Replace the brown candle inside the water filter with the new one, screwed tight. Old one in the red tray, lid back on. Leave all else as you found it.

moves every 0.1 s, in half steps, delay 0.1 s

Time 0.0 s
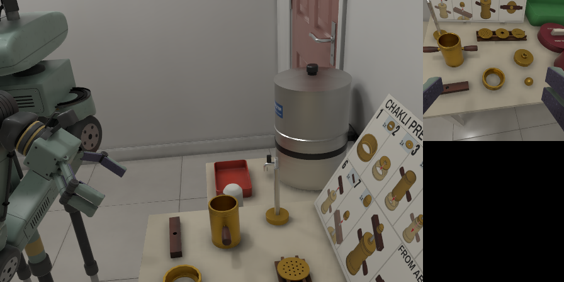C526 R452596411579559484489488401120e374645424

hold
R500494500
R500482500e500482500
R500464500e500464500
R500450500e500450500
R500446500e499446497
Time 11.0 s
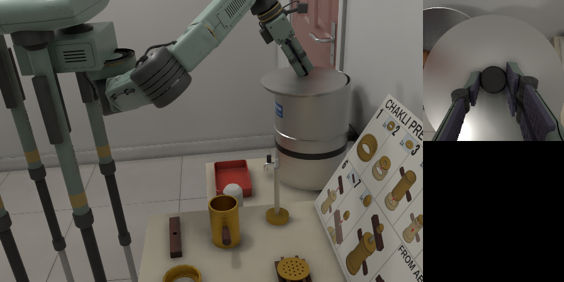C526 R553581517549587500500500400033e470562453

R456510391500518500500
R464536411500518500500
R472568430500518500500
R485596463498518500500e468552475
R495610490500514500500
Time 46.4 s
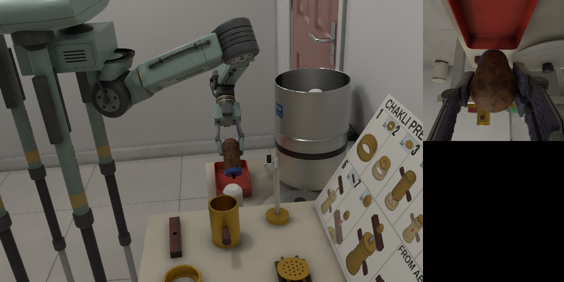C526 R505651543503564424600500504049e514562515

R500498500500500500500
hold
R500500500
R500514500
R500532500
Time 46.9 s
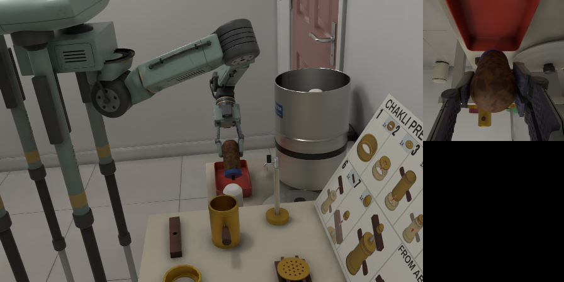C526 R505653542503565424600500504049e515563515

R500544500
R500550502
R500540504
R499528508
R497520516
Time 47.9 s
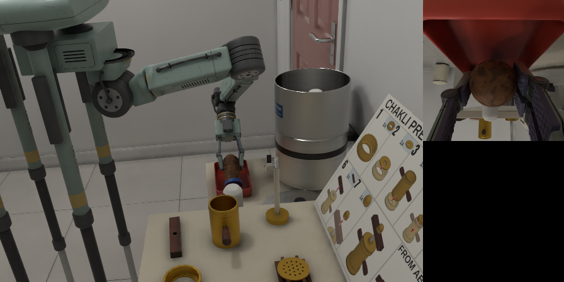C526 R505668549503563423600500504050e519576524

R499528514
R499526512502500500510
R501518506502500500506
hold
hold
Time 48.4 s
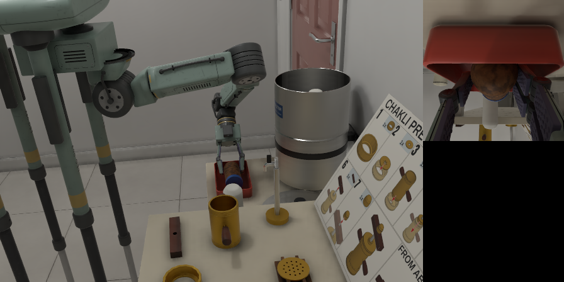C526 R505673551503564423600500504056e520580527

hold
hold
R500480500506500501500
R500456500512498501512
R499428492520496504500
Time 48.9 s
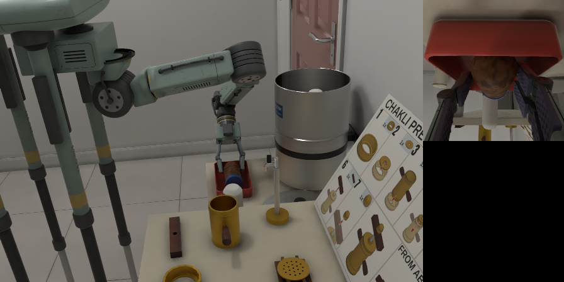C526 R505668551503567426600500505057e519576524

R500412482525494508500
R502410460527488514500
R499422440526480518500e440436363
R500434430522476520500e436480345
R502438428522474520500e422494348
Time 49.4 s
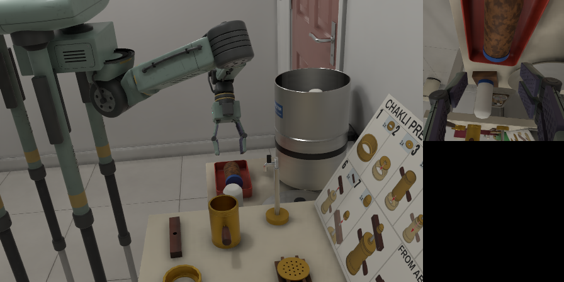C526 R505648540503582443598509519068e507559493

R501444424524474518500e403492352
R499452420524472516500
R501462420524472516500
R503470417525472514500
R501476416525474512500
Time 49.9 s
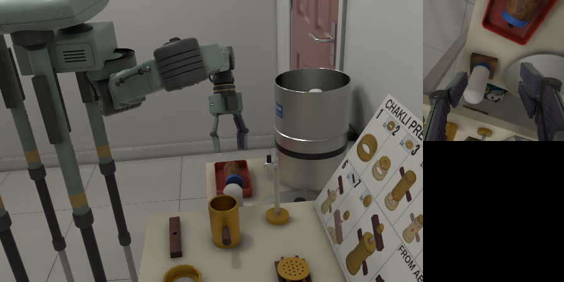C526 R505636520502593464588515546068e477560458

R500482412527474510500
R500488410527472510500e353546429
R500494410527472508500e361550448
R500496412527472506500
R501498420526476504500
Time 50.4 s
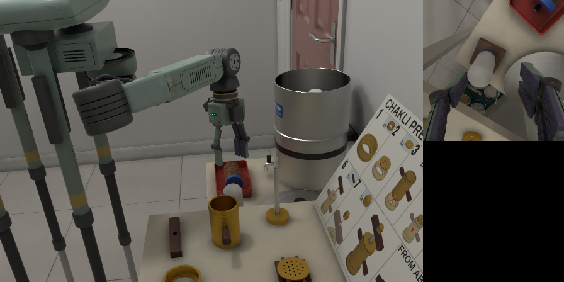C526 R505633497501599489573507568068e440573440

R500498436520480502500
R500498456512486501500
R500498480
R501500494500498500500
hold
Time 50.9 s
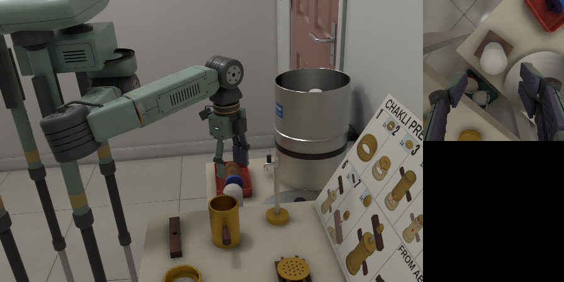C526 R505632487501600500565500576068e429581438

hold
R498514500
R498530502
R498548502
R498556502
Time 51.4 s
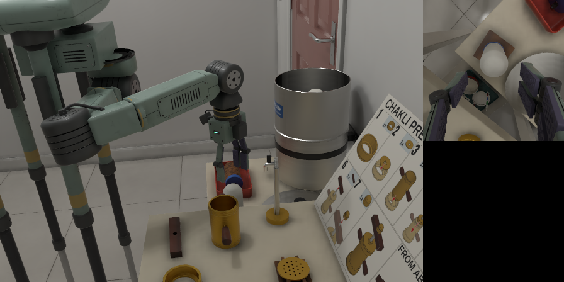C526 R505638487501600500565500576068e429583438

R498556502
R498552502
R498550500
R500550500
R500542500
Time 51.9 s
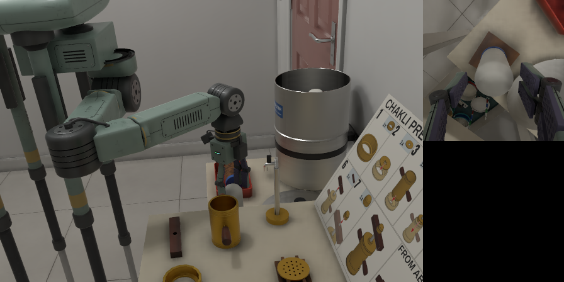C526 R505652487500600500565500576068e429590438

R500532500
R500518500500500500500
hold
hold
R500500500500500500460
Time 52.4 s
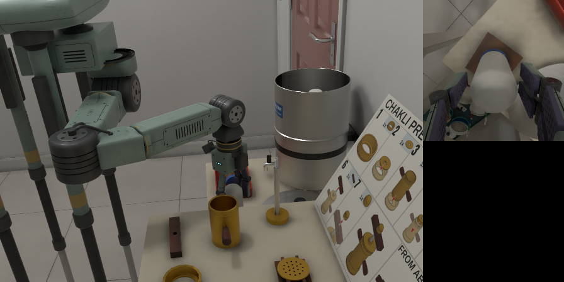C526 R505656487500600500565500576068e429592438

R500500500500500500460
R500500500500500500460
R500500500500500500460
R500500500500500500460
R500500500500500500490
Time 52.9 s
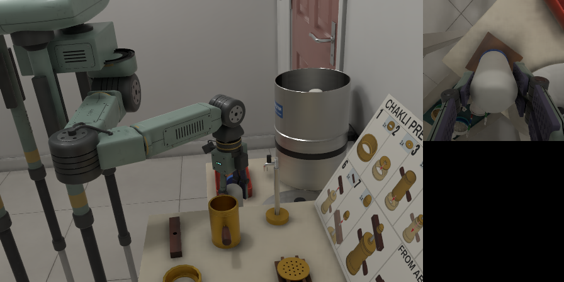C526 R505656487500600500565500576050e429592438

R500500500500500500490
R500500500500500500490
hold
hold
R500480500
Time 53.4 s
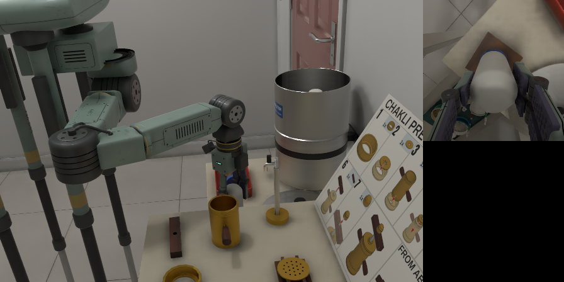C526 R505656487500600500565500576049e429592438

R500460500
R505440506500496500500
R511426513502494498500
R526414524502488496500
R535410535501482494500
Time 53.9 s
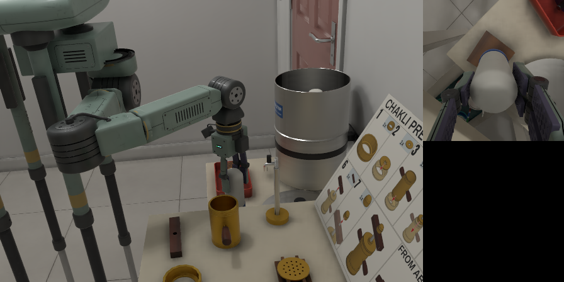C526 R507641490502600501562498579049e432584438

R542406542499476494500
R544402546501476494500
R546402546501476492500
R544404544501478492500
R544404544499476492500
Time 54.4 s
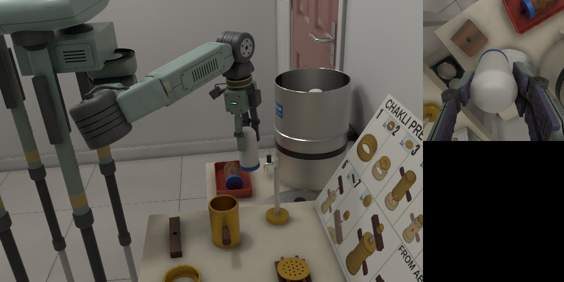C526 R518616501507600502544495590049e447573441

R544402544499476492500
R544402544499476490500
R544404544499478490500
R544406544499478492500
R546404548499476492500
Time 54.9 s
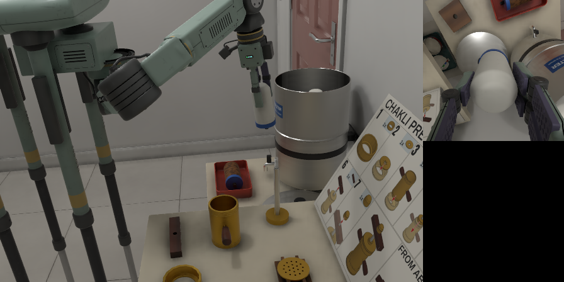C526 R530591513514599504524493597049e462561449

R547412552497476492500
R551422560497476494500
R559438571496476498500
R563458581496478500500
R566478589496478502500
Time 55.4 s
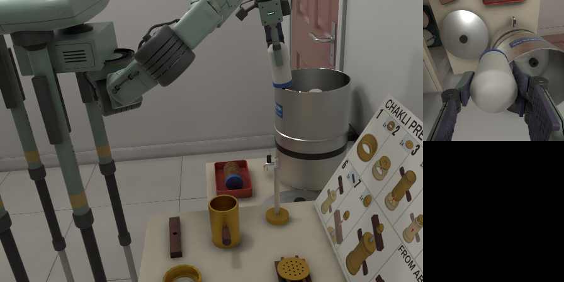C526 R544573530515599504502496600049e481551466

R564492593496480504500
R564500593494480505500
R564502593494480505500
R564504593497480506500
R562512589497480506500
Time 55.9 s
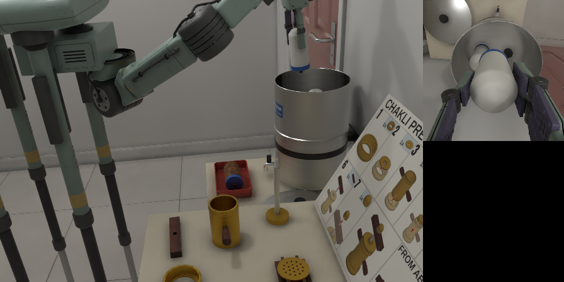C526 R561572554508600502484499599049e500548492

R548540568497478508500
R532568547495476510500
R518572519497482508500
R507554505499488506500
R500526498
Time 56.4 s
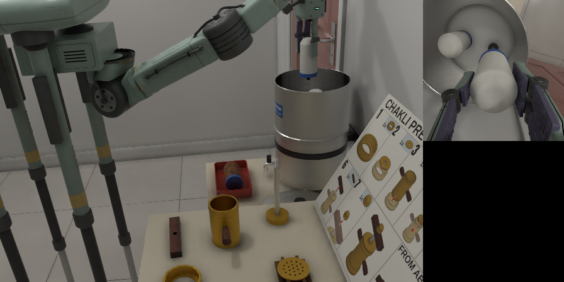C526 R568585564500600500467500594049e509555504

hold
hold
hold
R500514500
R500534500
R500560498e502520478
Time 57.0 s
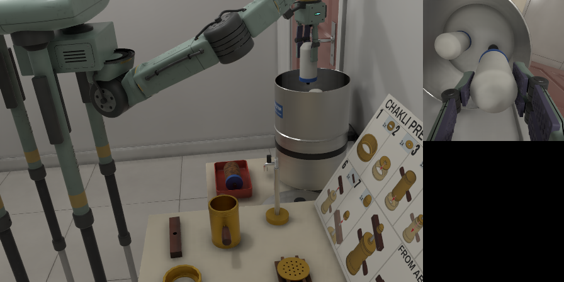C526 R568588564500600500467500594049e510558502

R500576498
R498580498
R500570498
R500552500
R500536500
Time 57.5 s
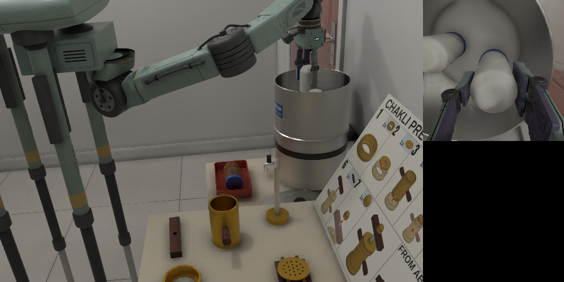C526 R568607564500600500467500594049e511565497

R500522500
R500514500
R500510500
R500508500
R500504500
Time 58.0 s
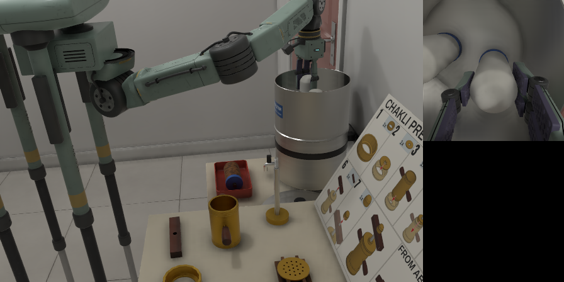C526 R568612564500600500467500594049e511567496

hold
hold
R500500498500522500500
R500500498500548500500
R500500498500576500500
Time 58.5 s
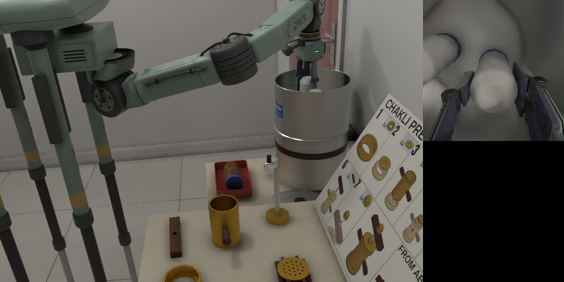C526 R568613564500600500476500597049e511567496

R500500500498596500500
R500500500498606500500
R500500498498610500500
R500500498498610500500
R500500498498608500500
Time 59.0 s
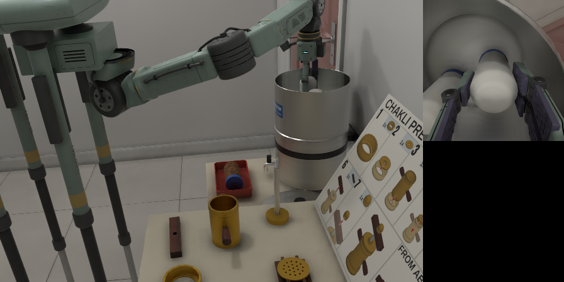C526 R568613564500600500559500581049e510563496

R500500498498606500500
R500500498498610500500
R500500498498610500500e498496502
R500500498500610500500
R500500496500608500500
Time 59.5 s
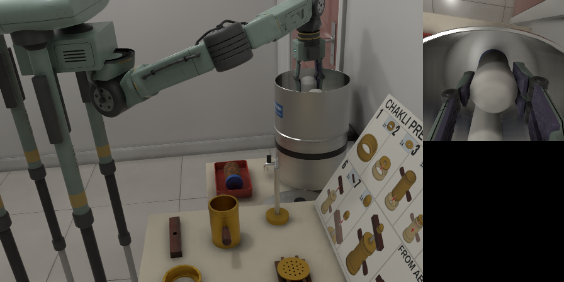C526 R568613564500600500600500498049e509560497

R500500496500606500500e502504500
R500500496500608502500
R500500496500608502500
R498500496500608502500e502506498
R498500498500608502500
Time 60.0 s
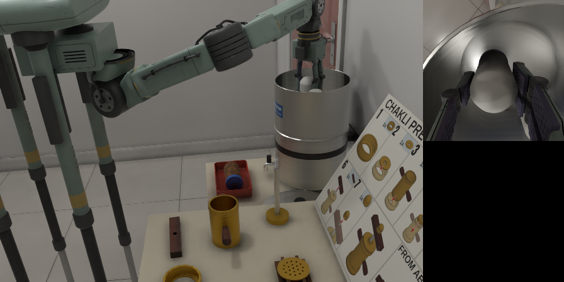C526 R568613564501600500556500417049e508559497

R498500496500610502500
R498500496500610502500e502502500
R498500496500608502500e504512496
R498500498500608500500
R498500498500610500500e500502498
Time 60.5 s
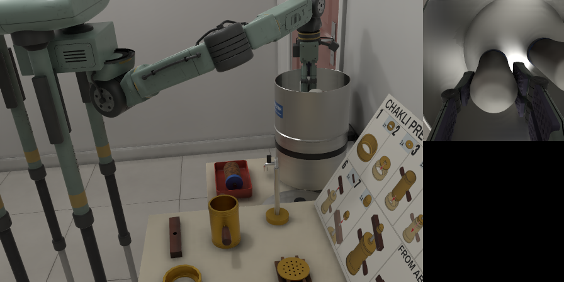C526 R569613564500600500464500407049e509559497

R498500498500608500500e502508496
R498500498502606500500
R498500498502606500500e498494498
R498500498500608500500e500506496
R498500498500602500500
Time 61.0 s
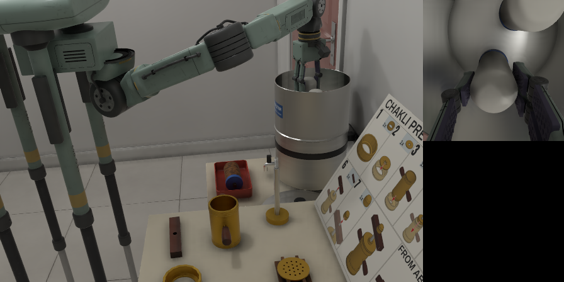C526 R569613564500600500403500476049e509560497

R498500498500566500500
hold
R498500498500504500500
hold
hold
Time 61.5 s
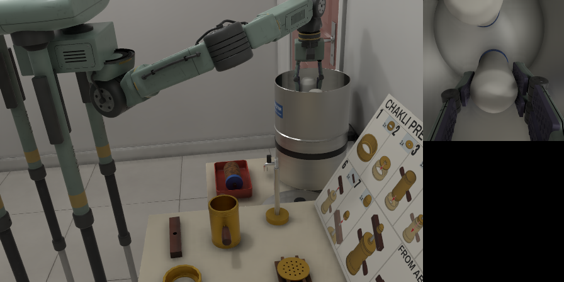C526 R568613564500600500401500515049e509559497

R498502500500500500510
R498502500500500500507
hold
R500500500
R500500500500492500500
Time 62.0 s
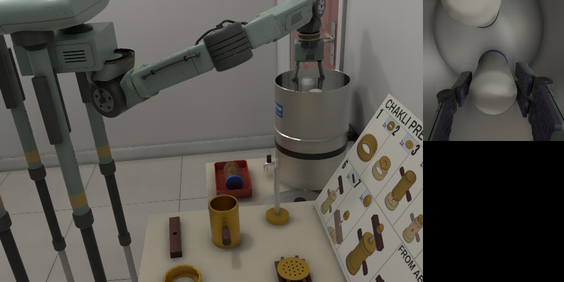C526 R568613564500600500401500516056e508559497

R500500500500456500500
R500500500500416500500
R500500500500394500500
R500500500500392500500
R500500500500392500500
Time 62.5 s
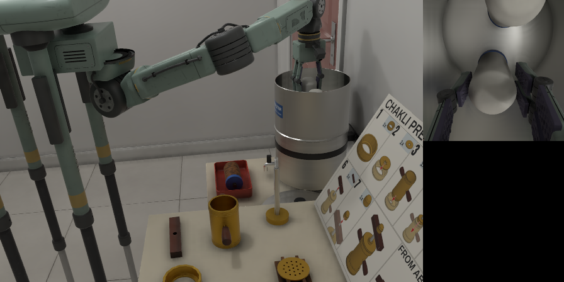C526 R568613564500600500409500458056e510563496

R500500500500388500500
R500500502500390500500
R500500502500390500500
R500500500500390500500
R500500498500390500500
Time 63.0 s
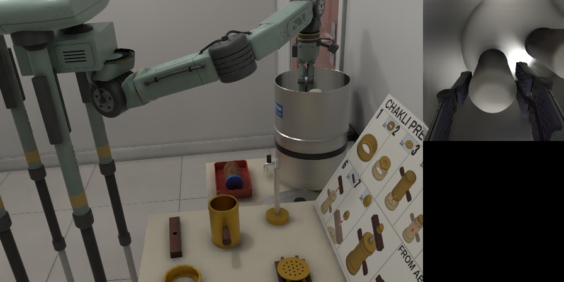C526 R568613564500600500484500401056e511567496

R500500500500390500500
R500500500500390500500
R500500500500392500500e508520503
R500500500500390500500
R500502500500390500500e500502498
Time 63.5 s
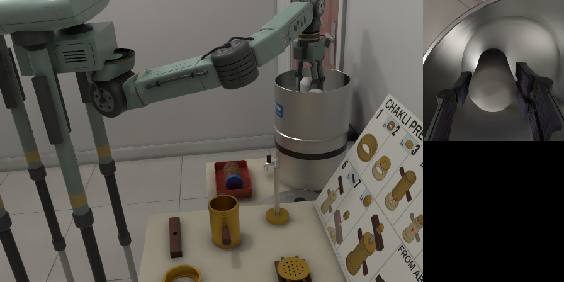C526 R568613564500600500573500432056e512572496

R500500500500392500500e498486502
R500500500500392500500
R500500500500390500500
R500500500500390500500
R500500500500388500500
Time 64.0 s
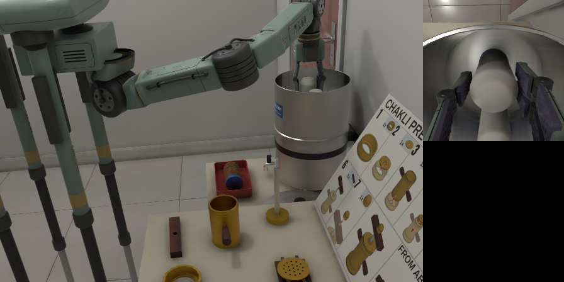C526 R568613564500600500598500521056e512572496

R500500500500388500500e496488498
R500500500500390500500
R500498500500390500500
R500500500500390500500
R500502500500392500500
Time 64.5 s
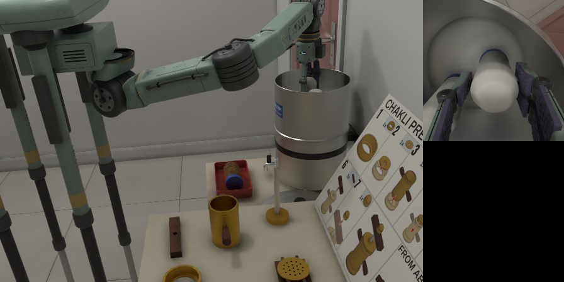C526 R568613564500600500535500594056e512572496

R500500500500396500500e498488502
R500500500500422500500
R500498498500452500460
R500500500500480500460
R500500500500502500460
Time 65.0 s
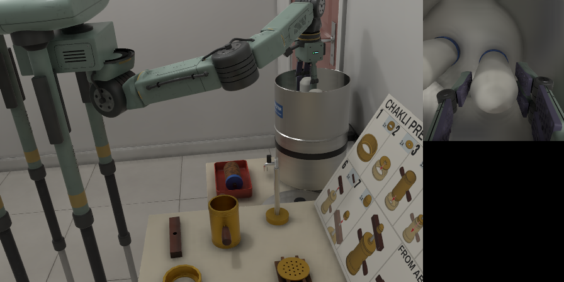C526 R568613564500600500468500595055e512571496

R500500500500530500460e496488498
R500500498498554500490
R500500498498582500490
R500500498500602500490
R500500498498614500500
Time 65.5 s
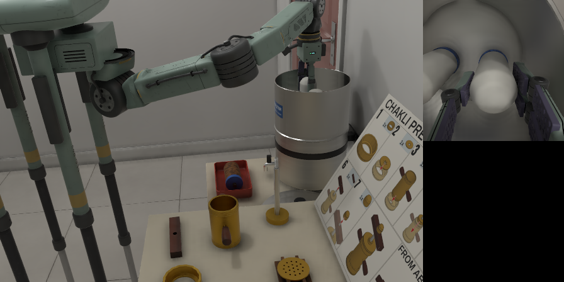C526 R568613564500600500511500599050e511568496

R500500498498616500500
R500500498498616500500
R500500498498620500500
R500500496498618500500
R500500496498616500500
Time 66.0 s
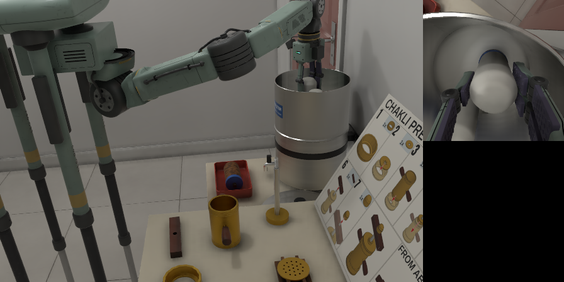C526 R568613564500600501591500542049e510563496

R500500496498618500500
R500500496498616500500
R500500496500616502500e500496502
R498500496500616502500
R498500496500618502500e498494500
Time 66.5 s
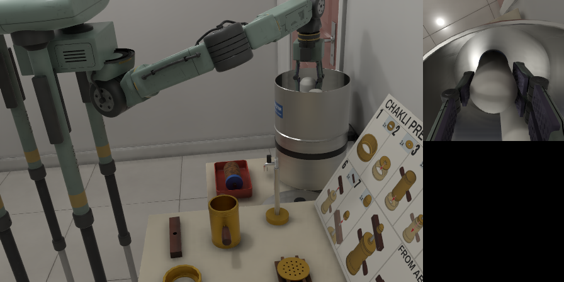C526 R569614564501600500582500443049e509560497

R498500496500616502500e502508498
R498500496500616502500
R498500498500616502500e498496500
R498500498500614502500e502506498
R498500498500618500500
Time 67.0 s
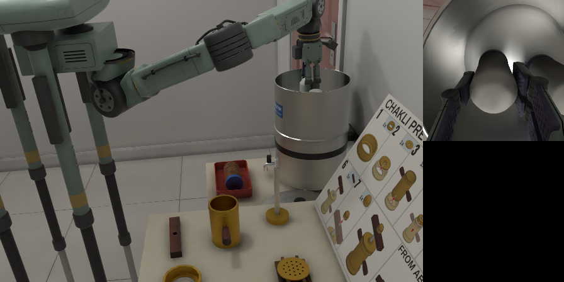C526 R569614564501600500494500400049e509560497

R498500498500618500500e498496500
R498500498502616500500e502508496
R498500498502618500500
R498500498502616500500e498494498
R498500498500616500500e502508496
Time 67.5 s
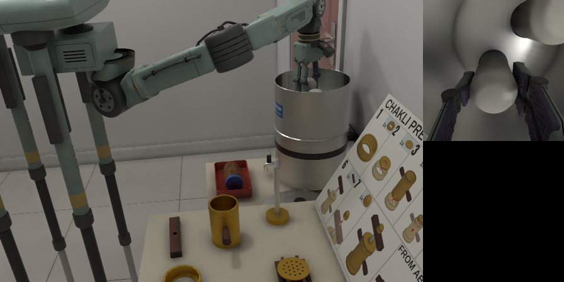C526 R569614564500600500411500455049e509559497

R498500500500608500500
R498500500500572500500
hold
hold
hold
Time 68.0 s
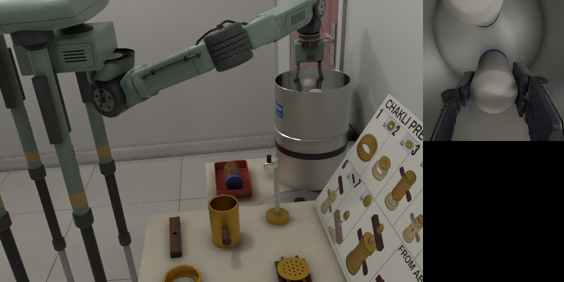C526 R568614564500600500401500515049e509560497

R500500500500500500510
R500500500500500500507
hold
hold
R500500500500476500500
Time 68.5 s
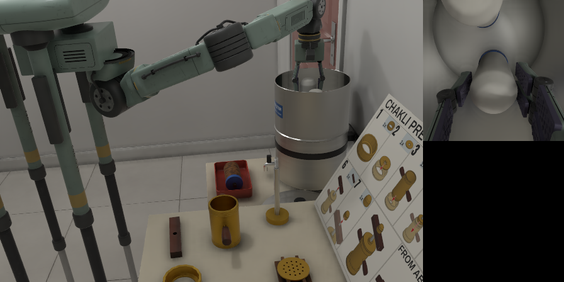C526 R568614564500600500401500515056e509560497

R500500500500434500500
R500500500500402500500
R500502500500394500500
R500500500500390500500
R500500500500390500500
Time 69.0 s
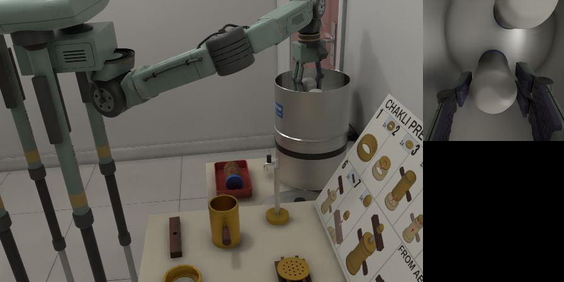C526 R568614564500600500414500449056e510564496

R500500500500390500500
R498500500500392500500e508524497
R500500500500390500500
R500500500500388500500
R500500500500390500500
